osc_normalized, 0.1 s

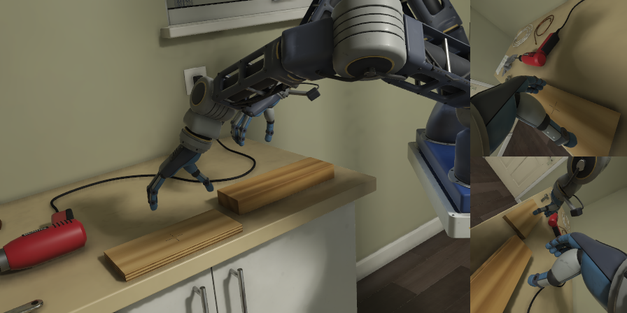R 681 23 150, 20 -4 -98, 77 62 13, 60, tips 13 3 105, 18 75 106, 3 75 105, -10 77 102. L 813 204 90, -7 -9 -99, -94 -33 10, 81, tips 13 19 99, 18 -97 99, 3 -97 101, -11 -98 97. Camera 518 1037 461, 19 -93 -32, -98 -17 -10

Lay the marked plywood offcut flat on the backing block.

[0.033, 0.095, -0.037, 0.034, -0.005, 0.098, -0.49, 0.000, 0.000, 0.000, 0.000, 0.000, 0.000, 0.000, 0.000, 0.000, 0.000, 0.000, 0.000, 0.072, 0.087, -0.003, 0.001, 0.030, 0.106, -1.00, 0.000, 0.000, 0.000, 0.000, 0.000, 0.000, 0.000, 0.000, 0.000, 0.000, 0.000, 0.000]
